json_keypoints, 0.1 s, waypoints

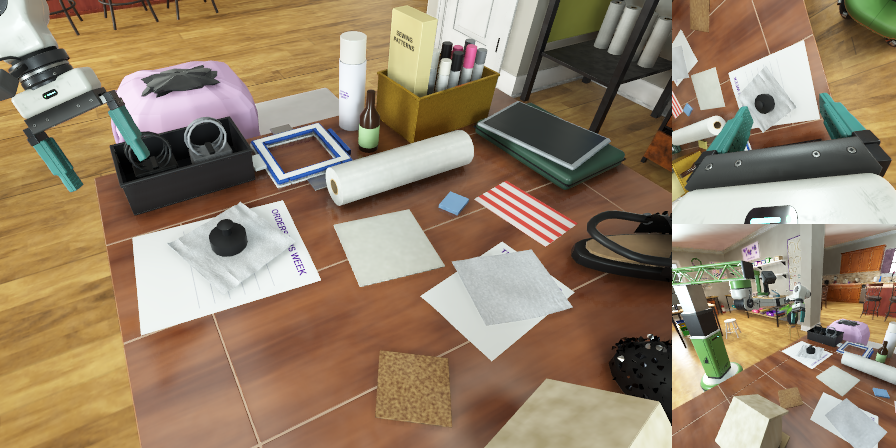R 704 18 195, -7 -46 -88, -68 67 -30, 94. Camera 410 -507 560, 64 35 -68, 48 -88 0
{"arm": {"points": [712.5, 73.3, 300.9, 743.2, -20.3, 211.7, 665.2, 55.7, 177.9]}}

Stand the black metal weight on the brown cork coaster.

{"arm": {"points": [722.0, 70.6, 275.1, 770.7, -20.0, 191.1, 673.0, 29.0, 158.8]}}
